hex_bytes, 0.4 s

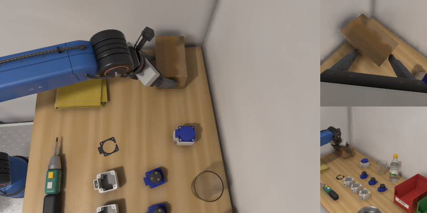R 26 662 398, 45 82 34, 61 -1 -79, 110. Camera 725, 3 93 38, 100 -3 0

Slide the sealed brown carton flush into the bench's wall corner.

A718E99C980A8277FA240
